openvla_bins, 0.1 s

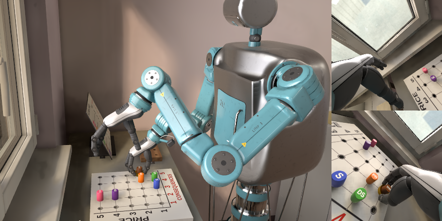R -102 236 1238, -3 95 30, -98 3 -20, 26, tips 14 26 124, 24 66 125, 6 67 125. L -136 106 904, -4 95 30, 96 -5 28, 96, tips 15 12 123, 21 -106 124, 4 -106 125. Base. Camera 639, 4 -95 -30

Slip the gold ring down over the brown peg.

128 128 128 128 130 129 31 128 123 129 129 131 128 128 130 128 128 128 128 128 128 128 255 128 128 128 128 128 128 128 128 128 128 128 128
